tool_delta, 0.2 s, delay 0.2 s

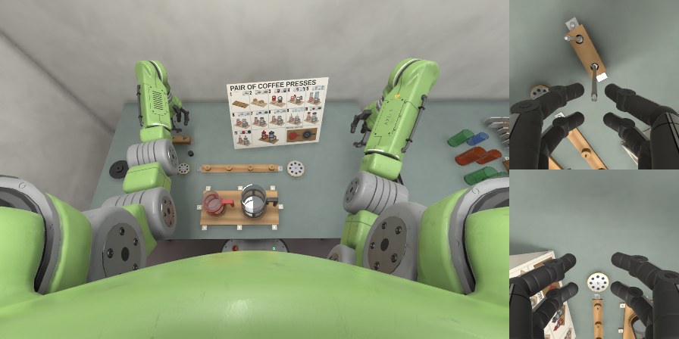R 374 594 390, 0 100 0, 0 0 -100, 37, tips 18 -27 146, 18 27 146, -18 27 146, -18 -27 146. L -325 700 522, 0 100 -1, 50 1 87, 21, tips 18 18 147, 18 -19 147, -18 -19 147, -18 19 147. Base. Head 0 66. Camera 856, 0 91 40, 100 0 0

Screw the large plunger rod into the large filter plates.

R500499500500500500499i500500500m500500500r500500500 L500500552500500500501t500500500i500500500m500500500r500500500 B500500500 E500500
